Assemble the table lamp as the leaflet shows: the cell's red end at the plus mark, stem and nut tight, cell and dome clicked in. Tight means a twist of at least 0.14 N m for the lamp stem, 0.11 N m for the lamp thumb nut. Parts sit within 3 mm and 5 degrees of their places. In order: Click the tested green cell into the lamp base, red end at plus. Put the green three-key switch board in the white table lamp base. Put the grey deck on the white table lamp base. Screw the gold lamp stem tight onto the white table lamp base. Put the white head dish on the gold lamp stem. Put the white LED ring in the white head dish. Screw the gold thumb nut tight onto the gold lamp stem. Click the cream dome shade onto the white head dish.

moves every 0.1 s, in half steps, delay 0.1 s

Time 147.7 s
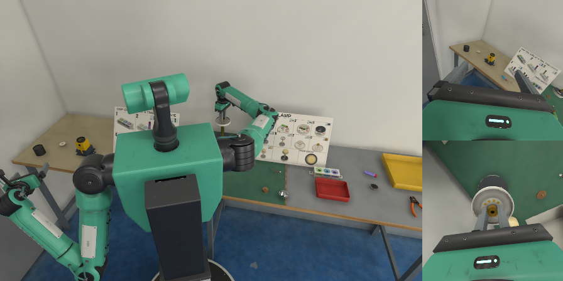C539 R518739597500600503437502422022e566685515 L314697445476522595594481528110e384755370

hold
hold
R500500496500498500515
R500498496500492500512
R500498498500456500500
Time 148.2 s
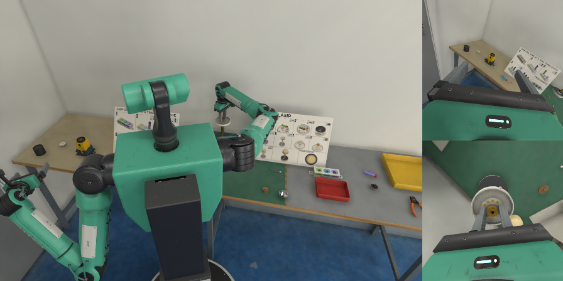C539 R518739596500600503435502424034e566685515 L314697445476522595594481528110e384755370

R500496498500416500500
R500496498500398500500
R502496498500394500500
R502498498500394500500
R500498498502394500500
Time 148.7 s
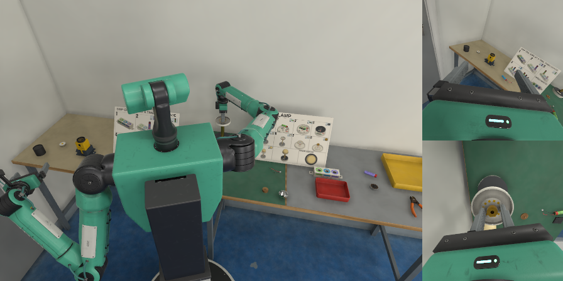C539 R518739596500600502517502401034e566683515 L314697445476522595594481528110e384755370

R498498498502394500500
R500498498500394500500
R500498498500394500500
R500498498502396500500
R500498498502394500500
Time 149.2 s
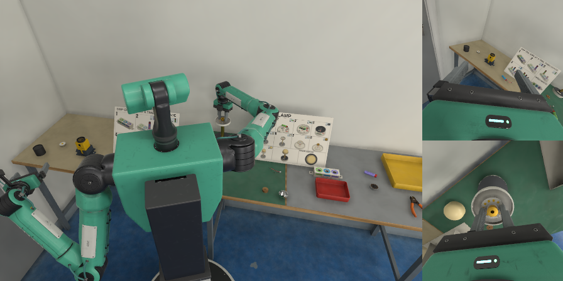C539 R518739596500600503591501458034e567682516 L314697445476522595594481528110e384755370

R500498498500394500500
R500498498500394500500
R500498498502394500500
R500498496502396500500
R500498496500396500500
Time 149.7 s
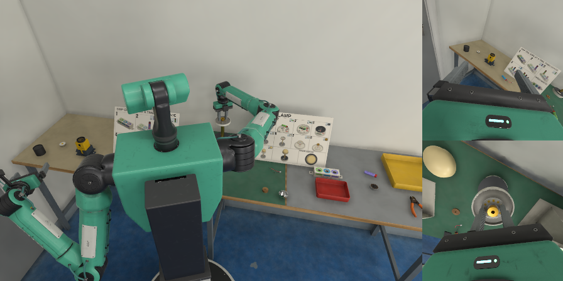C539 R518739597500600503590499543034e567680516 L314697445476522595594481528110e384755370

R502498498500394500500
R502498500500394500500
R500498498502394500500
R500496498502394500500
R500496498500394500500
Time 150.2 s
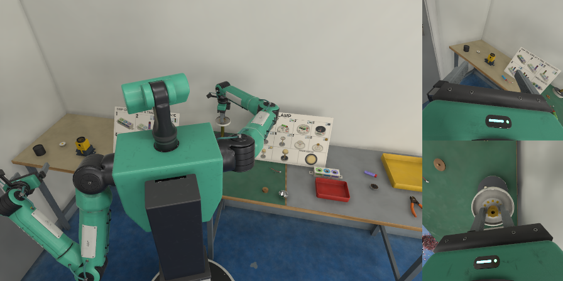C539 R518739596500600503505497600034e567679516 L314697445476522595594481528110e384755370

R500498498500396500500
R500500496500396500500
R502498496500402498500
R500498498500436500500
hold
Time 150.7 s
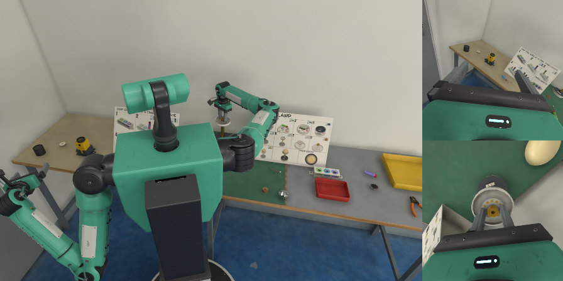C539 R518739596500600502429499570034e567678516 L314697445476522595594481528110e384755370

R500498498
R502496498502500500466
hold
R500498498
hold
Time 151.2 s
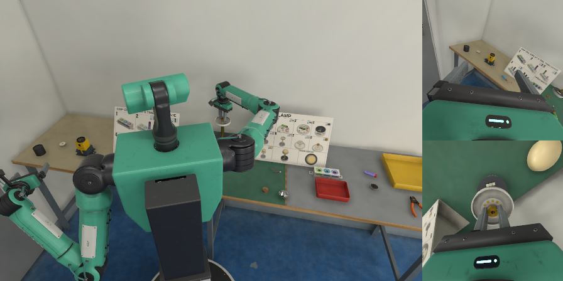C539 R518739596500600503427498569022e567678516 L314697445476522595594481528110e384755370

R500498498500508500500
R500498498500544500500
R500500496500582500500
R500500496500602500500
R500500496498604500500
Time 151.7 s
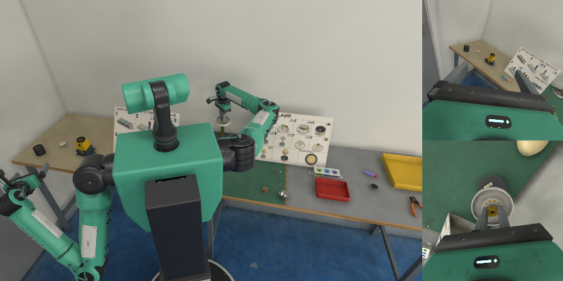C539 R518739597500600503470497595022e567678516 L314697445476522595594481528110e384755370

R500502496498604500500
R500502496500606502500
R500502496500606502500
R500502496498606502500
R500502496498606500500e496502500
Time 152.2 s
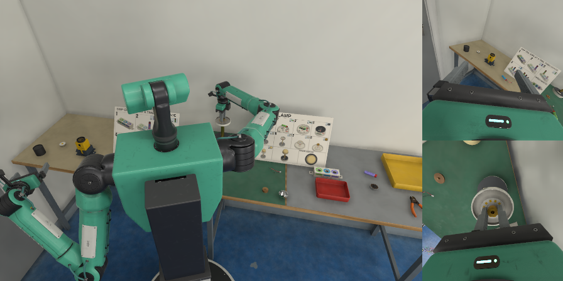C539 R518739597500600503561498579022e567680516 L314697445476522595594481528110e384755370

R500502496498606500500
R500502496500606502500
R500502496500606502500
R500502496498606502500
R500502496498604502500
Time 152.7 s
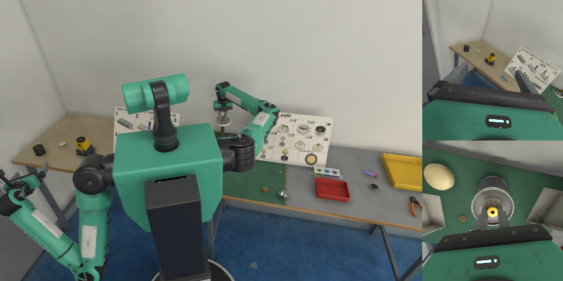C539 R518739597500600503600500493022e567681516 L314697445476522595594481528110e384755370

R500502496500606502500
R500502496500606500500
R500502496500606502500
R500502496500606502500
R500502496498606502500
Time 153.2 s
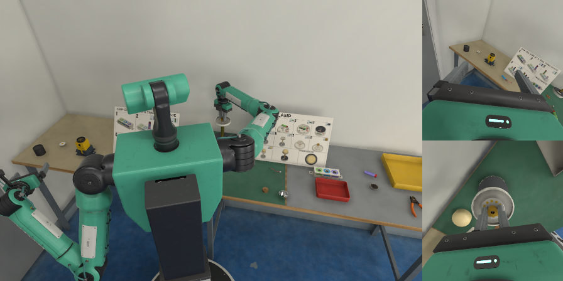C539 R518739597500600503551503414022e566683515 L314697445476522595594481528110e384755370

R500502496498606502500
R500502496500604500500
R500502496500604500500
R500502496500606502500
R500502496500600502500
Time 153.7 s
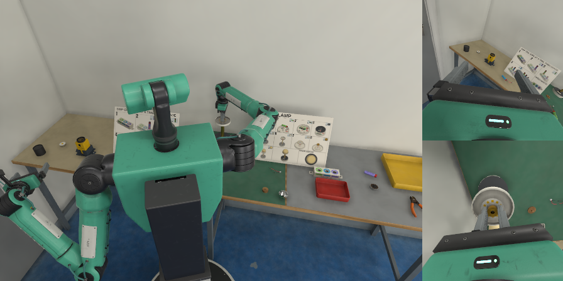C539 R518739597500600503457503410022e566685515 L314697445476522595594481528110e384755370

R500502496498562500500
R500502498498522500500
hold
hold
R500500496500500500515
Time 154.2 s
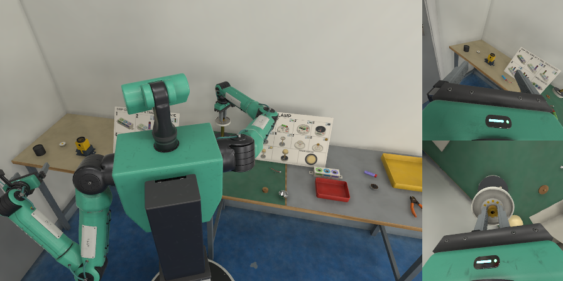C539 R518739597501600503434502425022e565686515 L314697445476522595594481528110e384755370

R500498496500492500512
R500498498500456500500
R500496498500418500500
R500498498500398500500
R500498498500394500500
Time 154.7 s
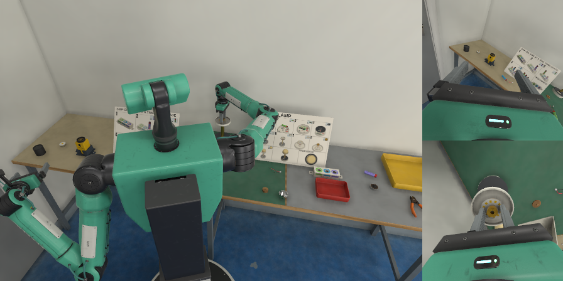C539 R518739596501600503468503405034e566685515 L314697445476522595594481528110e384755370

R500498498500394500500
R500496498500394500500
R500496498500394500500
R500498498502394500500
R500498498502396500500
